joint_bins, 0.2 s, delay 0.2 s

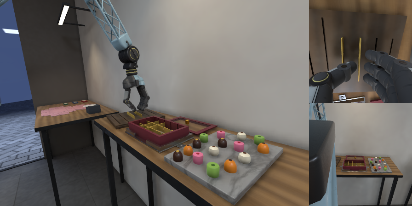R joints 3 37 3 110 -6 29 20, 704 -16 62, 8 -2 -100, 96 -27 8, 15, tips 0 -20 176, 30 19 178, 0 18 178, -30 18 178. Torso joints 570. Camera 220 -690 232, 66 73 -18, 73 -68 -6

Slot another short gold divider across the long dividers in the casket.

128 130 128 128 128 126 128 11 128 132 128 128 124 128 128 123 128 128 124 128 128
